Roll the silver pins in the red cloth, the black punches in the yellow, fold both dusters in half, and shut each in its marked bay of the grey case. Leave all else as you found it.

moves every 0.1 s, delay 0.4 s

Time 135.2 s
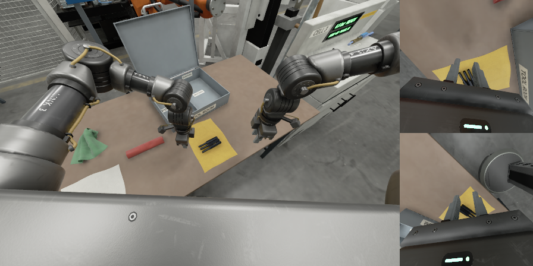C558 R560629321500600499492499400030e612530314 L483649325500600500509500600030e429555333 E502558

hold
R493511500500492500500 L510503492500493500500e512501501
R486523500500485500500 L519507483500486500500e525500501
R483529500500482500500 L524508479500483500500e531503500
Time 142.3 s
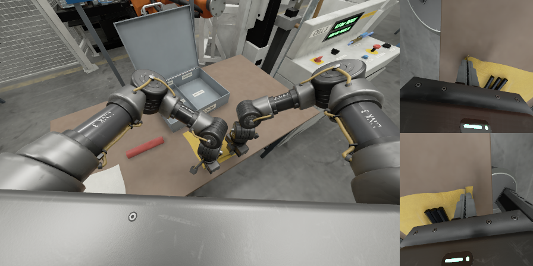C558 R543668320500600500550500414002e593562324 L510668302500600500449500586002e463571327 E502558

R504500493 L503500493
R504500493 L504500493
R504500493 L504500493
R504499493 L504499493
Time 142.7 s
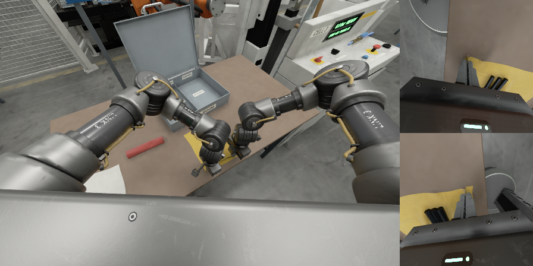C558 R545668317500600500551500414002e594562323 L512668299500600500449500586002e466572326 E502558

R504499493 L504500493
R504500493 L503500493
L502500495
hold
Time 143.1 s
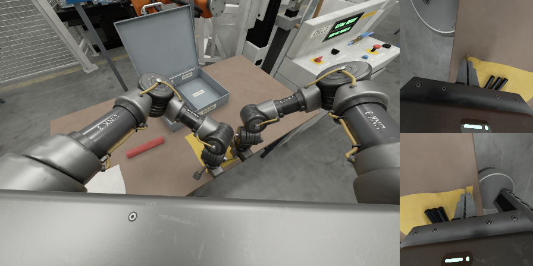C558 R547668314500600500551500414002e596563323 L514668296500600500449500586002e468572325 E502558

hold
hold
hold
hold
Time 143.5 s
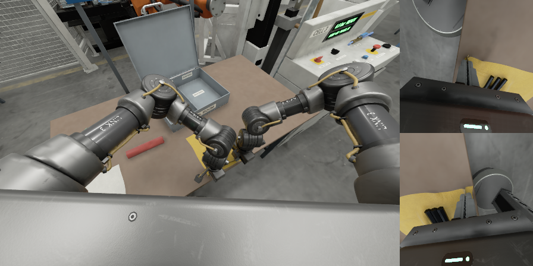C558 R548668312500600500551500414002e597563322 L515668294500600500449500586002e469573324 E502558

hold
R499500501
hold
hold
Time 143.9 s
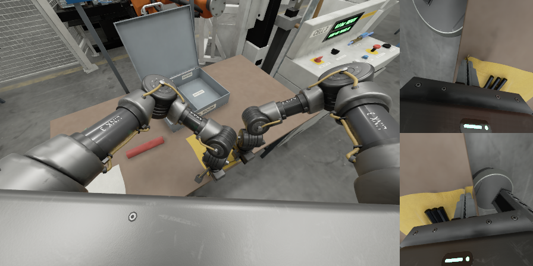C558 R548668312500600500551500414002e597563322 L515668294500600500449500586002e469573324 E502558

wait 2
R499494502498500499500 L498494503498500498500
R497488505495500498500 L497489506496500497500
R495486508494500498500 L496486507495500496500
R495487508494500498500 L495487507496500495500
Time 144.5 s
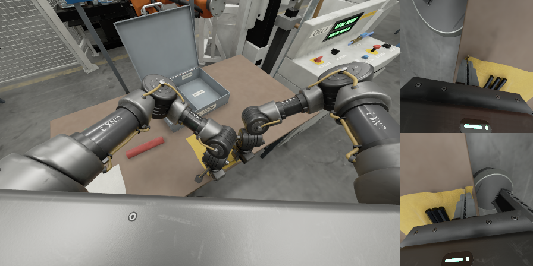C558 R547668313500600500551500414002e597563322 L515668294500600500449500586002e470573324 E502558

R495487507494501499500 L495487508496500495500
R495488508494501498500 L495488509495500495500
R495490509493500498500e487488504 L495490510495500495500e474492507
R494491510493500498500 L494491511495500495500
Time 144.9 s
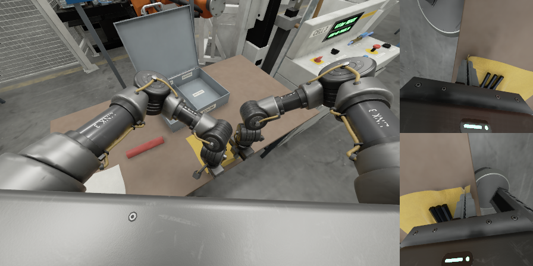C558 R546663315502600494550493414002e594558324 L514663296505600495450507586002e461570328 E502558

R493491511493500498500 L493492511494500495500
R493493511493500497500 L493493511494500495500
R493495512493500497500 L493495512494500495500
R492496512493500497500 L493497512494499495500
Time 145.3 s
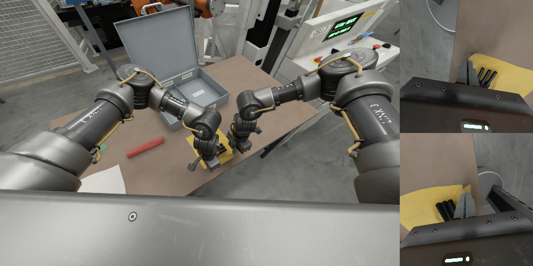C558 R544659319504599484550484415002e589554325 L511659300512599489450516585002e450567331 E502558

R493499512493501497500 L493500512494499495500
R493502512494501497500 L493502512494500495500
R493505512494500497500 L493505512494500496500
R493506511494500497500 L493506512494500496500
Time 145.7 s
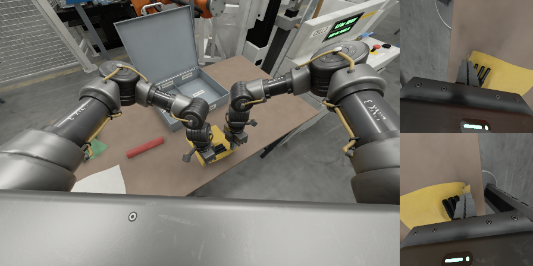C558 R541656323508596474548473417002e582553327 L509656305519596480452527584002e439567332 E502558

R494507511494500497500 L493507511494500496500
R494507511494500497500 L493507510494499496500
R494509510493500496500 L494508510494499496500
R495510509494500496500 L494509510494500496500
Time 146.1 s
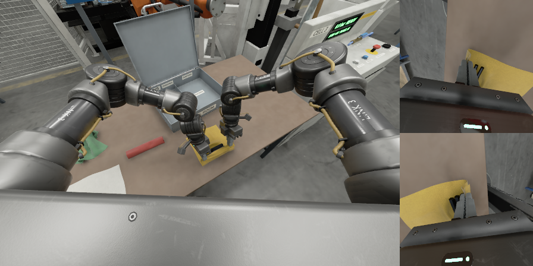C558 R538657329512593465547463419002e571556328 L506657310525593472453537580002e431570331 E502558

R495510509494500496500 L494510509494500496500
R496510508494500496500 L495510508494500497500
R496506505 L498506505
L500502501499500499500
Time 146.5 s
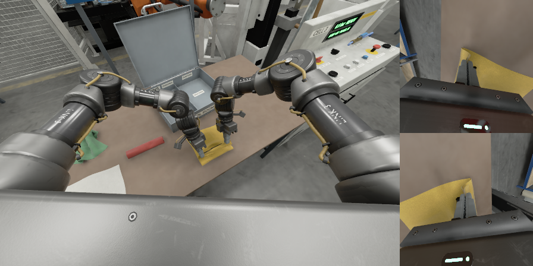C558 R536661333516588456544453423002e556561327 L503661315531588464455547576002e426573330 E502558

hold
hold
hold
hold
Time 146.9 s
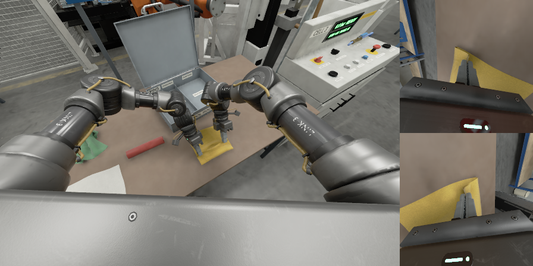C558 R534664336519584450542447427002e545567324 L502664317534584458457553573002e426576329 E502558

R499501501 L498501501
R499502502 L498503502
R499503502499499501500 L498503502
R499503502 L499503501
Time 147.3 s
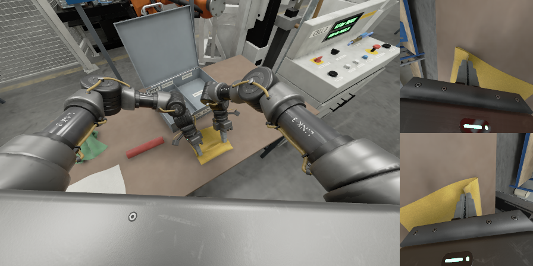C558 R534664336519585450542447426002e544567324 L502664317534584459457553573002e425576329 E502558

R499502501 L499502501
hold
hold
hold
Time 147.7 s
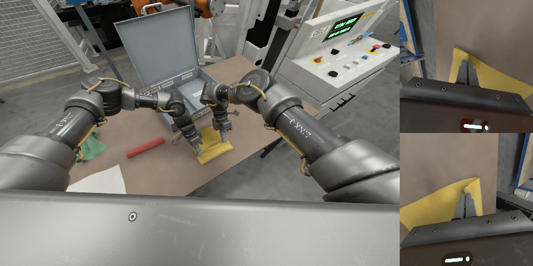C558 R533665336519584450543447427002e542569323 L501665318534584459458553573002e425576329 E502558

hold
R500500500500500500522 L500500500500500500522
hold
hold
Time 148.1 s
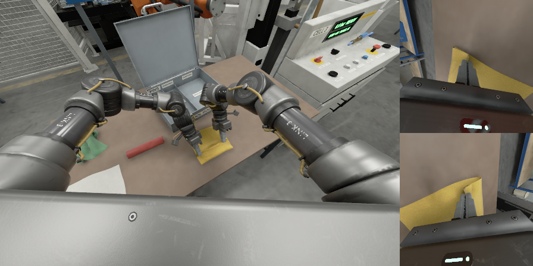C558 R533665337519584450543447427002e541569323 L501665318534584459457553573002e425576329 E502558

hold
hold
hold
hold
hold
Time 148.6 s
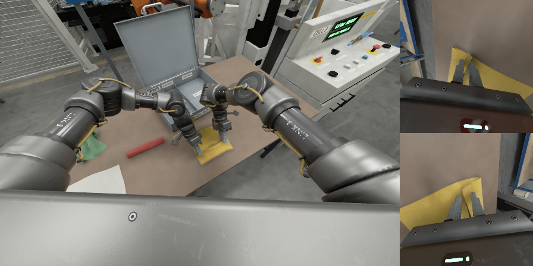C558 R533665337519584450543447427024e542569323 L501665318534584459457553573024e425576329 E502558

R502501497503500500507 L500499499503500503506
R502500497506500502513 L501498498505500505512
R503498499508500503500 L502498498506501505500
R502499499509499503504 L503499498507501505516
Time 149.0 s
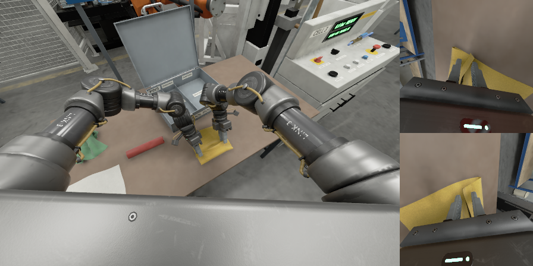C558 R533665337519584450543447427024e542569323 L501665318534584459457553573024e425576329 E502558

R501499499509499503500 L502499498507501506500
R500499499509500504500 L500499498507501506500
R500500499508500504500 L500500498507500506500e513491503
R500501499508500504503 L501502499508500506500
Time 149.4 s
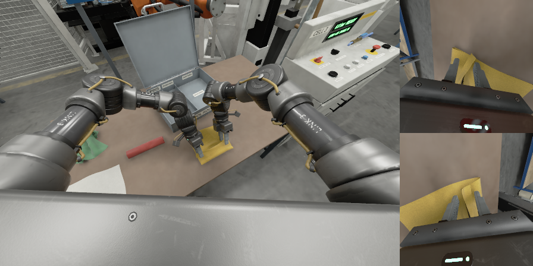C558 R534665336517589457545454423041e555565327 L501665318529589464455545577042e428574330 E502558

R500503499509500504500 L501503499508500506500
R501503499509500505500 L500504500508500506500
R500503499509500505500 L501503499508501505500
R500503499508500504500 L500503499508501505500
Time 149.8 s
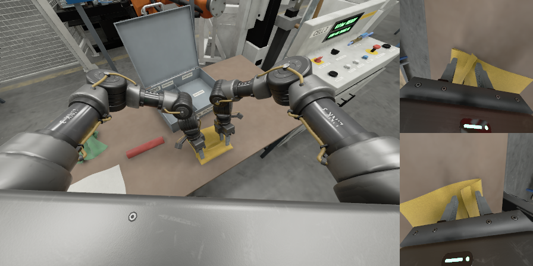C558 R534665335513594469547467418044e566562328 L502665317521594474452533581042e434571331 E502558

R500502499505500503500 L500502499505500503500
R500500500
R500500500500500500500
hold
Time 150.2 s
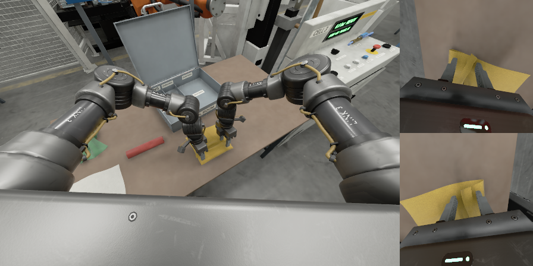C558 R534666335507598482549481415044e575561327 L502666317513598485451519585042e440570331 E502558

hold
hold
R499500503 L498501503504500504500
R497501506501499499500 L496502507507500507500
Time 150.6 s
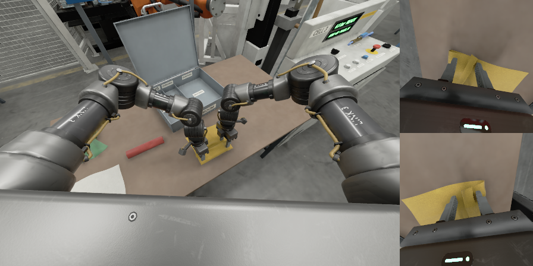C558 R534667335505599485549485414044e576561327 L502667317511599488450516585042e440570331 E502558

R496501507502499499500 L496502508506500506500
R496501507503500500500 L495501507
R496500507503500501500 L495500507501500501500
R495500507503500501500 L495500507501501501500
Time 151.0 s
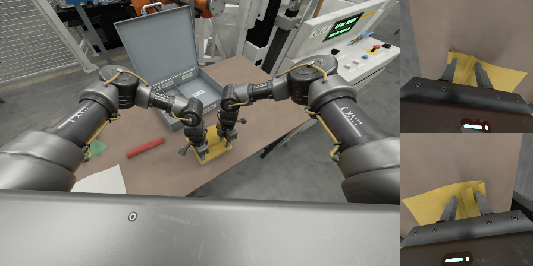C558 R534667336505599485550484415044e575561327 L501667317508599492450511586042e444569331 E502558

R495500508503500501500 L496500507
R496501508503500501500 L496500507501500501500
R496501507 L496500507
R496501507502500500500 L496500507501500501500
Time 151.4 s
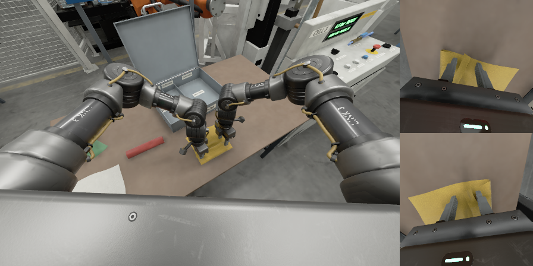C558 R533667339505599489550488414044e574561327 L499667320504600496449506586042e445568331 E502558

R496500507503500501500 L495500507501500501500
R496500507503500501500 L496500507501500501500
R496500507502500501500 L496500507
R495500507502499501500 L496500506501500501500
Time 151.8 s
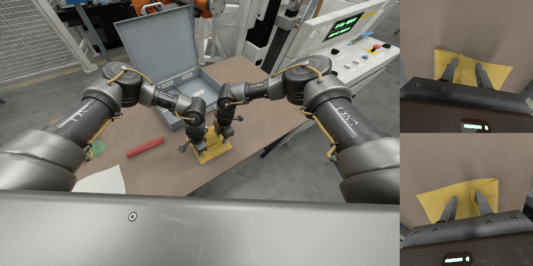C558 R530667342504600492550491414044e572562328 L498667323502600497450504586042e444568331 E502558

R495500507502500502500 L496500506
R495500507502500502500 L496500507501500501500
R496500507502500501500 L496500507
R496500506502500501500 L496500506501500501500
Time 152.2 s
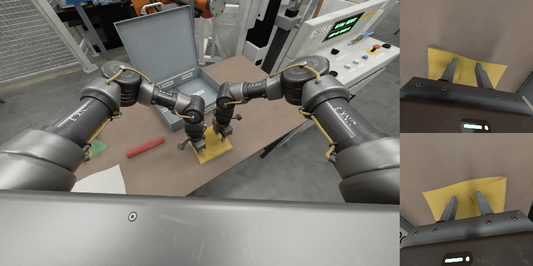C558 R529668345503600496550495414044e571562328 L496667327501600498450502586042e443567332 E502558

R498500504 L497500504
R499500501501500500500
R500500500
hold
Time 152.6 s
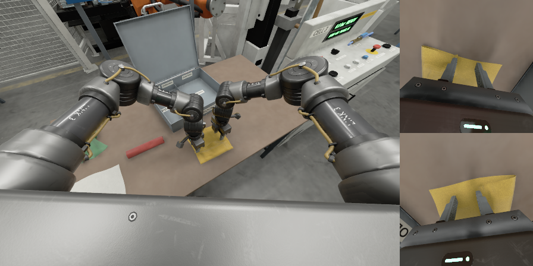C558 R527668348501600499551498414044e571562328 L494668329500600499450501586042e442567332 E502558

hold
R498496504500500500497 L499495504500500499497e499494501
R497491508 L497491509500500499494e496489502
R495489510500500501493 L495490511
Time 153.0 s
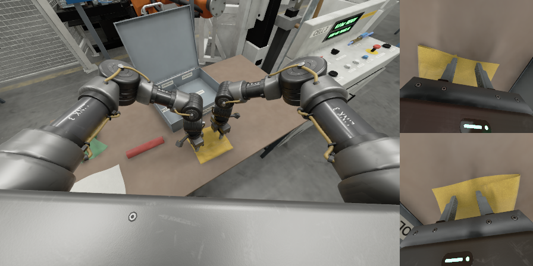C558 R527668349501600500551499414044e571562328 L494668330499600500450500586042e442566332 E502558

R495490511500500501493 L494491511501500500493
R495492513 L494492514
R494495515500500500496 L494495516500500500497
R492498516 L493498517
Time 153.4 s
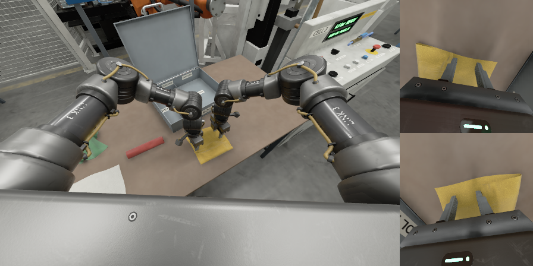C558 R526666351500600500551499414037e570561328 L493665332500600500450500586036e441564332 E502558

R492499516 L492499517
R495499510 L494499512
R499499504501500500500
hold
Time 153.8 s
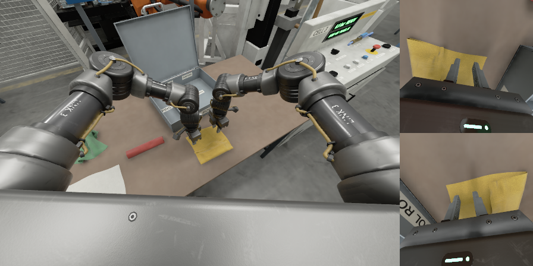C558 R523663357500600500551500414030e565560328 L490663338500600500450500586030e438561333 E502558

hold
hold
hold
R500506500 L500506501
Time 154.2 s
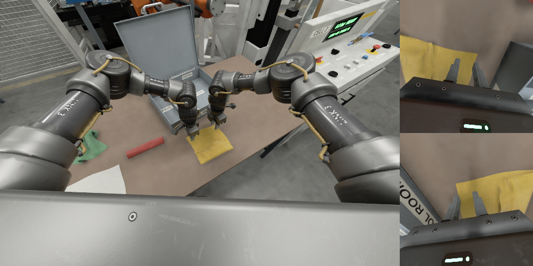C558 R522663360500600500551500414030e563560328 L489663342500600500450500586030e438561333 E502558

R501511500 L500511501
R501513500 L500513501
R501511501 L500511501
R500509500 L500508501
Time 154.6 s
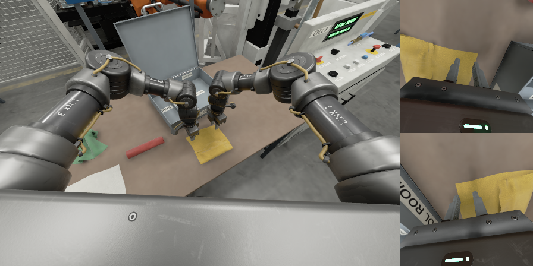C558 R522663360500600500551500414030e563561328 L489663342500600500450500586030e438561333 E502558

R500506500 L500506500
hold
hold
hold
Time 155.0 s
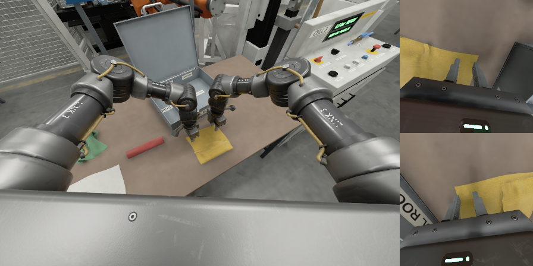C558 R522668360500600500551500414030e562564327 L488668343500600500450500586030e439565332 E502558

hold
R500501500 L500501500
R500502500 L500502500
R500503500 L500503500
